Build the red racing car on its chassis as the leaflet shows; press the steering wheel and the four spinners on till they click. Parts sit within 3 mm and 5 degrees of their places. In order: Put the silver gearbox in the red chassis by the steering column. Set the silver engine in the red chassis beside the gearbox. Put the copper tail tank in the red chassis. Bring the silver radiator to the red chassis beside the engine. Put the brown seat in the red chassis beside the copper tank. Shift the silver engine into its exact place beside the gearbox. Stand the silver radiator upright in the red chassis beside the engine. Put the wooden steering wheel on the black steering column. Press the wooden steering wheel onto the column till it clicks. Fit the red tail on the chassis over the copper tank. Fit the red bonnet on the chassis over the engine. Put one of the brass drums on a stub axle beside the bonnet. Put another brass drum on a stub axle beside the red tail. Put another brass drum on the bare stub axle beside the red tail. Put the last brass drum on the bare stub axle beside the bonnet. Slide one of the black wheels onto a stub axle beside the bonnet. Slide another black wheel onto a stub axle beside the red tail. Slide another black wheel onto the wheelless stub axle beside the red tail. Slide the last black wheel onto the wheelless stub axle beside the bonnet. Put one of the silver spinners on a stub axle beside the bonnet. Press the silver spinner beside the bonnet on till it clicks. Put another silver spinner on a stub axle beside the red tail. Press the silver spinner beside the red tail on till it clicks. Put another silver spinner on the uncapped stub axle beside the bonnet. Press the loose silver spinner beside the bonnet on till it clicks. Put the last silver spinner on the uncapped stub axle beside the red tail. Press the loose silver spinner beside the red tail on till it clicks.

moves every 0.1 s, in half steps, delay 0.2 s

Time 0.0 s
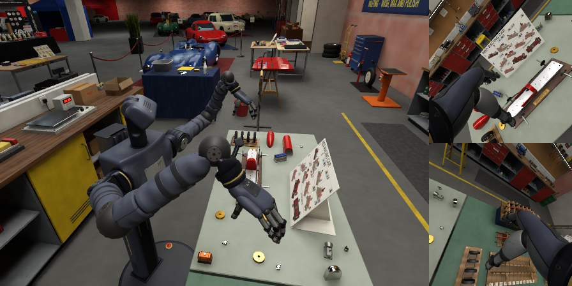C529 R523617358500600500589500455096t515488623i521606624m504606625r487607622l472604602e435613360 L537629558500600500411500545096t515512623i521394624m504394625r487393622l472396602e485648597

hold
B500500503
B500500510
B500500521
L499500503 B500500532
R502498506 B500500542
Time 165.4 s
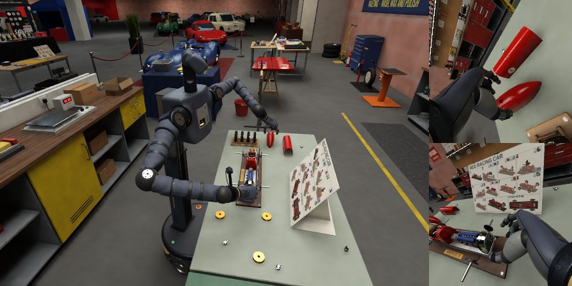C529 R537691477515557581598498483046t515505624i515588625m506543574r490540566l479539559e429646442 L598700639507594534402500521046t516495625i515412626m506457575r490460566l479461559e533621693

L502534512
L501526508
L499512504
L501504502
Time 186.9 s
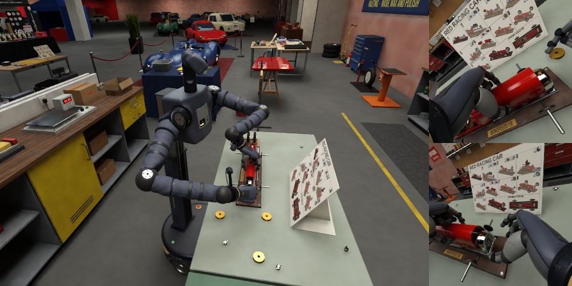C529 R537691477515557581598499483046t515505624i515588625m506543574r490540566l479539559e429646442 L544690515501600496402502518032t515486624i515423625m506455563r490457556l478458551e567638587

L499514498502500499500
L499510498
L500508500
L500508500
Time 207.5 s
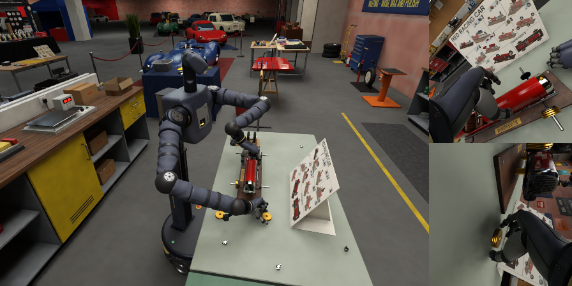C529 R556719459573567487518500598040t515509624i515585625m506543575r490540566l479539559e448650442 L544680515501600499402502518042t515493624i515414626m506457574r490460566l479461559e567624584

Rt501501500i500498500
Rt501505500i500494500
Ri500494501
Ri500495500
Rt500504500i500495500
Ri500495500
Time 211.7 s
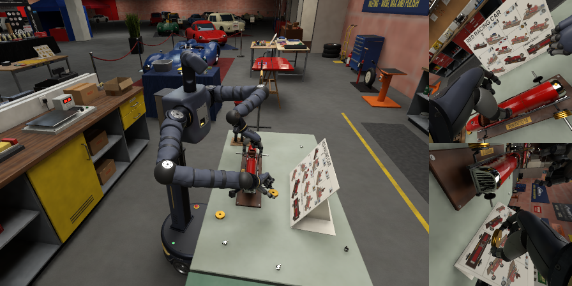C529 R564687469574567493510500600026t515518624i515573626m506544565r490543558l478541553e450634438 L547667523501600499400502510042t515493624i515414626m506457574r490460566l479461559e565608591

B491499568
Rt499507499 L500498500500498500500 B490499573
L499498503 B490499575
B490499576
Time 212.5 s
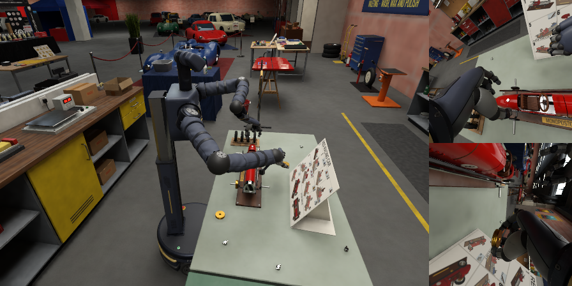C529 R591687527570567524467500594026t514518624i515573626m506544565r490543558l478541553e500634451 L553667570502600500406501466042t515493624i515414626m506457574r490460566l479461559e542609638

B493500556
B494500547
R501500497 L501500497 B495500538
B496500528
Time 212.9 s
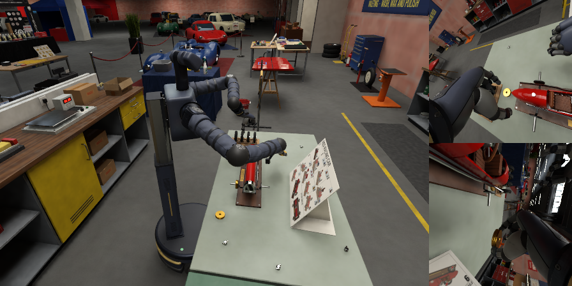C529 R595687555564567537450500587026t514518624i515573626m506544565r490543558l478541553e521634464 L549667590502600500414502449042t515493624i515414626m506457574r490460566l479461559e524609656

R499498496 B498500516
R499500496 L499500496500502500500
L501500497
hold
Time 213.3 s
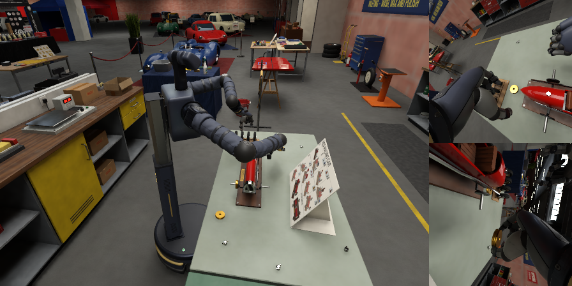C529 R594687566561567542444500583026t514518624i515573626m506544565r490543558l478541553e529634471 L547666597502600500418502443042t515493624i515414626m506457574r490460566l479461559e515609662

hold
R498498501
hold
hold
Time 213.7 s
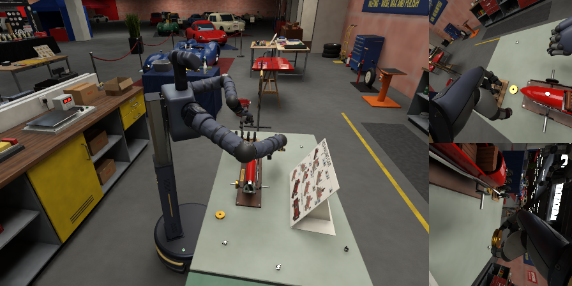C529 R595687565561567542444500583026t514518624i515573626m506544565r490543558l478541553e529634471 L547667597502600500417501444042t515493624i515414626m506457574r490460566l479461559e515609662

hold
R499504503492508507500
R498510507483514517500
R497512510477520525500t500508499i502492498
R498514511473526531500t500507499i501493499
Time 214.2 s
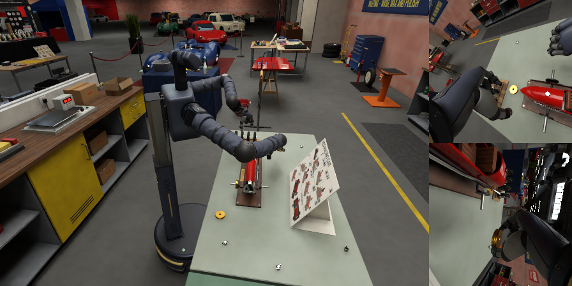C529 R594688565561569538446501584026t514518624i515573626m506544565r490543558l478541553e529633471 L547667597502600500417501444042t515493624i515414626m506457574r490460566l479461559e516609662

R500512511472530534500t500508499i501491498
R501512508472532535500t500510498i501490498m500500499r500500499l501500499
R501512508474532539500t500511499i501488498m500501498
R503512508476530540500t501513498i502487498e538484552
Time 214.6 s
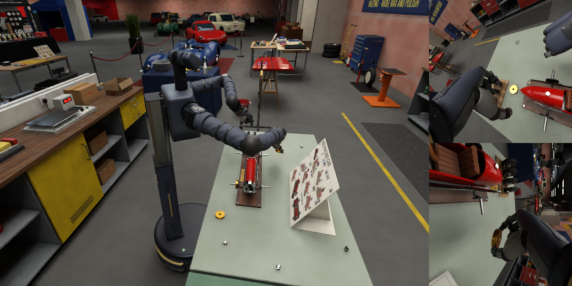C529 R594692567546588509464509593026t514518624i515573625m506544565r490543558l478541553e539628480 L547667597502600500417501444042t515493624i515414626m506457574r490460566l479461559e516609662

R503512508481530541500t501514498i501486497r500501499l500501499e537484555
R503512508483530542500t501513498i501487497e533496556
R502512506484530544500t501508499i500492499
R502514506486530543500t501507499i501494499
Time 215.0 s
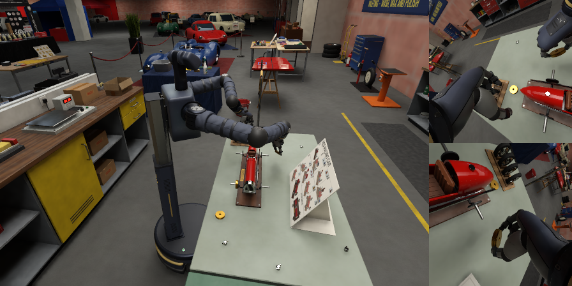C529 R593695567520597488480516597026t514518624i515572625m506545563r490543557l479541552e545626489 L547667597502600500417501444042t515493624i515414626m506457574r490460566l479461559e516609662

R502516506490530544500m500499501r500499501l500499501
R501516504493530545500t501508499i501492499
R499516503495530544500t501507499i501493499m500499502
R497516503497530544500t501508499i501491498m500500501
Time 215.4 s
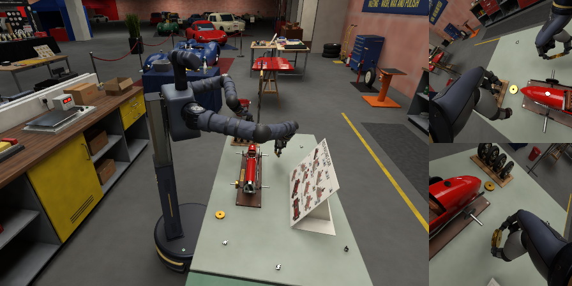C529 R592698568482596478496522598026t514518624i515573626m506545563r490543556l478542551e551628501 L547667597502600500417502444042t515493624i515414626m506457574r490460566l479461559e516609662

R494514502500528542500t501507499i501493498l501500500
R490514501502526542500i501493499
R484510502503522533500
R478506504504514522500t501508499i501491499
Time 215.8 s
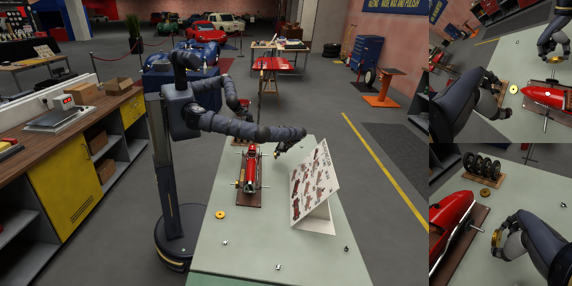C529 R590701569443581486512525596026t514518624i515573625m506544565r490542557l478541552e553637514 L547667597502600500417501444042t515493624i515414626m506457574r490460566l479461559e516609662

R484500502502508512500t501510499i501489498m500500499r500501499e500500494
Rt500506500i500492499
Rt500507499r499500500
Ri501493499m500500501r500500501
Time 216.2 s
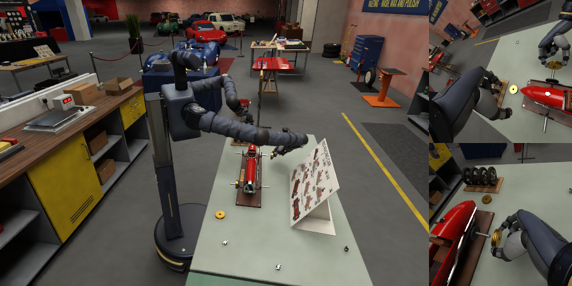C529 R586702570430571493517525595026t515518624i515573626m506544565r490542557l478541552e552639514 L547667597502600500417501444042t515493624i515414626m506457574r490460566l479461559e516609662

hold
hold
R492498501
R482498504
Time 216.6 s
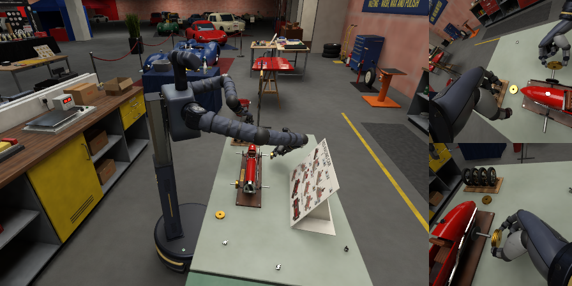C529 R586702570430571493517525595026t514518624i515573626m506544565r490543558l478541552e552638514 L547667597502600500417501444042t515493624i515414626m506457574r490460566l479461559e516609662

R482498504
R486500503
R490500501
R488500502
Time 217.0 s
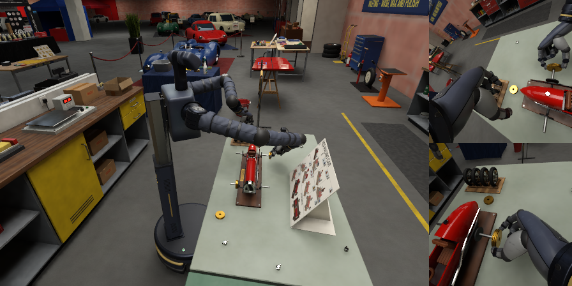C529 R583702570430571493517526595026t514518624i515573626m506544565r490543558l478541552e552638510 L547667597502600500417501444042t515493624i515414626m506457574r490460566l479461559e516609662

R480498503
R470500504
R466500506
R468498505
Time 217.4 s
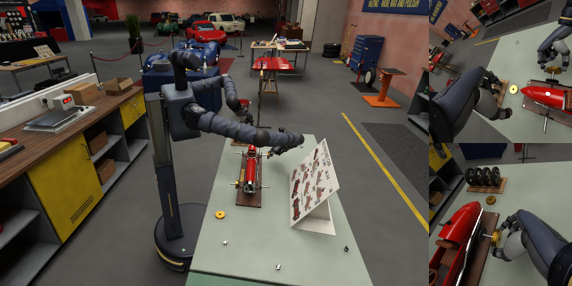C529 R580702571430571493517526595026t514518624i515573626m506544565r490543558l478541552e551638507 L547667597502600500417501444042t515493624i515414626m506457574r490460566l479461559e515609662

R474498505501500502500
R482500504t502506499l500500501
hold
hold
